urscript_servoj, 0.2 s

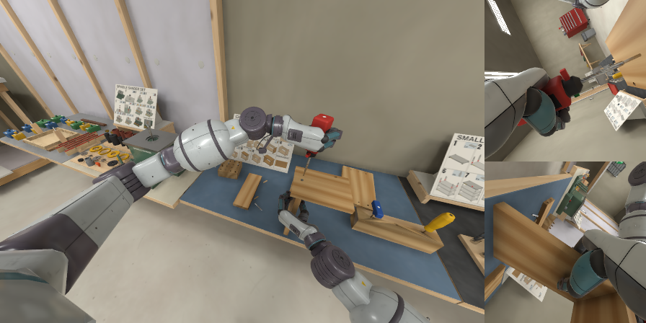R joints 41 40 -51 122 -32 -21 -22, 665 -8 932, 100 4 2, -4 100 0, 11, tips 21 37 154, 28 69 154, 5 69 153. L joints 80 41 -52 110 -56 31 47, 717 -70 1207, 70 -71 -5, 70 70 -10, 0, tips 14 -55 141, 27 -39 131, 8 -43 97. Torso joints 474. Base. Head 22 38. Camera 200 32 1448, 73 29 -62, 37 -93 0
servoj([0.7177, 0.6957, -0.8943, 2.1253, -0.5537, -0.3666, -0.3837]) # right
rq_move(231) # right
set_thumb([0.021, 0.037, 0.154]) # right
set_index([0.028, 0.069, 0.154]) # right
set_middle([0.005, 0.069, 0.153]) # right
servoj([1.3891, 0.7077, -0.9044, 1.9212, -0.9817, 0.5486, 0.8290]) # left
rq_move(255) # left
set_thumb([0.014, -0.055, 0.141]) # left
set_index([0.027, -0.039, 0.131]) # left
set_middle([0.008, -0.043, 0.097]) # left
set_torso([0.474])
set_base([0.000, 0.000, 0.0000])
set_head([0.3775, 0.6657])

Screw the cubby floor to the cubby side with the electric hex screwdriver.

servoj([0.7088, 0.6909, -0.8896, 2.1270, -0.5601, -0.3711, -0.3821]) # right
rq_move(255) # right
set_thumb([0.030, 0.078, 0.136]) # right
set_index([0.029, 0.046, 0.143]) # right
set_middle([0.006, 0.058, 0.148]) # right
servoj([1.3855, 0.7099, -0.9183, 1.9150, -0.9877, 0.5543, 0.8320]) # left
set_thumb([0.018, -0.076, 0.132]) # left
set_index([0.027, -0.035, 0.128]) # left
set_middle([0.009, -0.039, 0.093]) # left
set_base([0.000, 0.000, 0.0001])
